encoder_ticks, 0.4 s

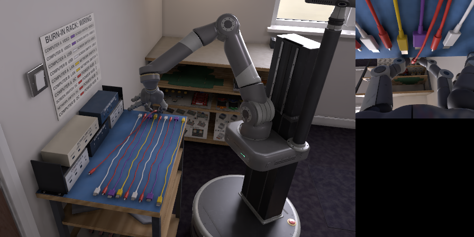R joints 84 35 64 112 -87 84 20, 408 -376 10, -20 -39 -90, 82 -57 6, 21, tips 0 -24 176, 30 124 157, 0 21 178, -30 125 157. Torso joints 534. Base. Camera 811 856 756, -34 -78 -52, -92 38 3
3009,2446,2777,3327,1061,3000,2280,21,0,-24,176,30,124,157,0,21,178,-30,125,157,534,0,0,2048

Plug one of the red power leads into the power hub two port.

3010,2447,2779,3328,1061,2996,2284,12,0,-18,176,30,124,158,0,16,178,-30,124,157,534,0,0,2048
